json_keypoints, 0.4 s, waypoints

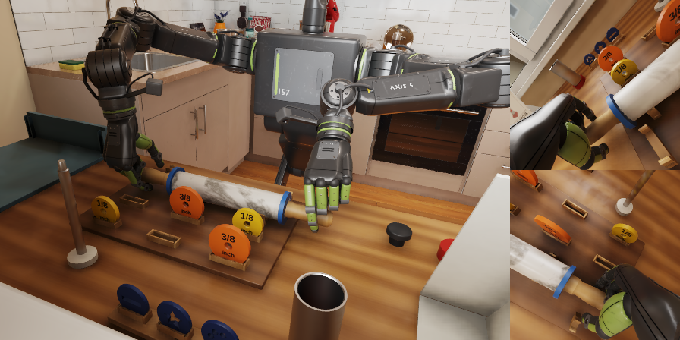R 521 -190 42, -60 17 -78, 80 1 -61, 23, tips 16 23 124, 16 78 126, 6 44 67, -10 41 59, -22 39 54. L 525 164 35, 13 14 -98, -99 -1 -13, 23, tips 16 -21 124, 16 -75 125, 7 -44 68, -10 -41 58, -22 -41 53. Camera 1047 240 378, -84 -32 -44, -38 93 4
{"right": {"points": [592.6, -211.3, 135.6, 503.6, -190.6, 54.8, 538.1, -190.2, 28.5], "thumb": [15.6, 22.6, 123.8], "index": [16.3, 77.9, 125.5], "middle": [6.3, 44.0, 67.2], "ring": [-10.1, 40.6, 59.2], "little": [-21.6, 39.3, 53.6]}, "left": {"points": [509.6, 146.6, 152.8, 503.3, 163.5, 32.2, 546.2, 164.0, 37.8], "thumb": [15.5, -21.1, 123.9], "index": [16.3, -74.6, 125.0], "middle": [6.8, -44.0, 67.8], "ring": [-9.9, -41.4, 58.3], "little": [-22.1, -40.8, 53.0]}}

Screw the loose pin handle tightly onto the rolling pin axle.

{"right": {"points": [561.6, -213.0, 149.3, 502.0, -191.5, 44.9, 544.8, -191.3, 30.3], "thumb": [15.7, 20.3, 123.8], "index": [15.1, 75.0, 125.5], "middle": [6.3, 43.7, 73.5], "ring": [-10.1, 40.5, 65.4], "little": [-21.4, 39.1, 57.9]}, "left": {"points": [553.4, 147.4, 148.0, 500.8, 163.0, 38.9, 544.7, 163.2, 27.2], "thumb": [15.5, -18.3, 124.4], "index": [15.4, -74.9, 125.0], "middle": [6.5, -43.2, 74.3], "ring": [-9.9, -40.4, 64.6], "little": [-21.5, -39.8, 57.7]}}
